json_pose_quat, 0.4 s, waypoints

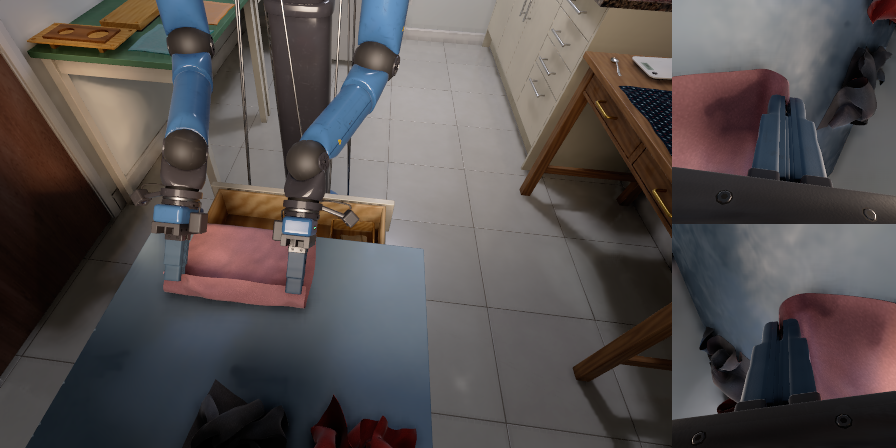R 570 -117 163, 75 0 -66, -66 0 -75, 2. L 569 103 163, 75 0 -66, 66 0 75, 2. Base. Camera 892 199 727, -65 -5 -76, -11 99 3
{"right": {"position": [0.570, -0.117, 0.163], "rotation": [0.291, -0.647, 0.643, -0.290], "gripper": 0.002}, "left": {"position": [0.569, 0.103, 0.163], "rotation": [0.294, 0.643, 0.644, 0.292], "gripper": 0.002}, "base": [0.000, 0.000, 0.000]}

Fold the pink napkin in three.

{"right": {"position": [0.535, -0.117, 0.160], "rotation": [0.304, -0.640, 0.637, -0.304], "gripper": 0.003}, "left": {"position": [0.534, 0.103, 0.161], "rotation": [0.295, 0.643, 0.644, 0.293], "gripper": 0.003}, "base": [0.000, -0.001, 0.000]}
